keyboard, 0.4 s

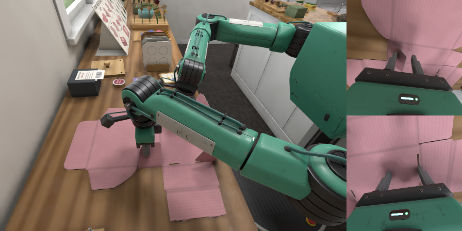R 35 493 524, -18 98 -3, -15 0 99, 75. L -60 460 370, -2 99 11, -12 -11 99, 40. Base. Camera 1310, 3 67 74, 100 -5 0

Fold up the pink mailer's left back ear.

L> f7 w5 k3 x1
